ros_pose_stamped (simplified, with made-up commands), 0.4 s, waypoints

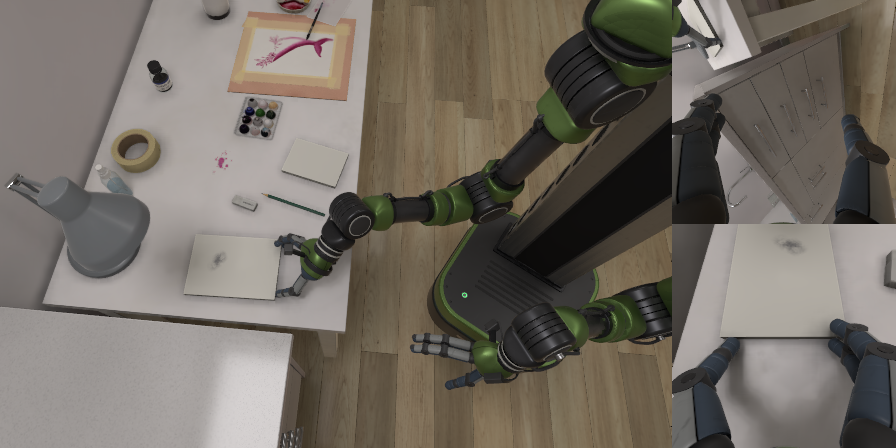R 536 -555 19, 37 -60 -71, -81 -58 7, 100, tips 0 -59 145, 12 57 147, -12 58 147. L 524 -163 77, 46 -64 -61, 6 71 -70, 126, tips 0 75 145, 12 -74 147, -12 -74 147. Camera 708 -269 982, -32 -24 -92, -59 81 -1
right_pose: {position: {x: 0.5359, y: -0.5552, z: 0.0193}, orientation: {x: 0.829, y: -0.410, z: 0.322, w: 0.203}}
right_gripper: {position: 0.0996}
right_thumb: {thumb_x: 0.0000, thumb_y: -0.0592, thumb_z: 0.1454}
right_index: {index_x: 0.0115, index_y: 0.0574, index_z: 0.1468}
right_middle: {middle_x: -0.0115, middle_y: 0.0577, middle_z: 0.1467}
left_pose: {position: {x: 0.5243, y: -0.1628, z: 0.0774}, orientation: {x: -0.063, y: 0.896, z: -0.373, w: 0.232}}
left_gripper: {position: 0.1261}
left_thumb: {thumb_x: 0.0000, thumb_y: 0.0752, thumb_z: 0.1454}
left_index: {index_x: 0.0115, index_y: -0.0741, index_z: 0.1465}
left_middle: {middle_x: -0.0115, middle_y: -0.0741, middle_z: 0.1465}

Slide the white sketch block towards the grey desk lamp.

right_pose: {position: {x: 0.5673, y: -0.6072, z: 0.0195}, orientation: {x: 0.828, y: -0.410, z: 0.323, w: 0.204}}
right_thumb: {thumb_x: 0.0000, thumb_y: -0.0596, thumb_z: 0.1458}
right_index: {index_x: 0.0115, index_y: 0.0577, index_z: 0.1467}
left_pose: {position: {x: 0.5243, y: -0.1627, z: 0.0772}, orientation: {x: -0.063, y: 0.896, z: -0.373, w: 0.232}}
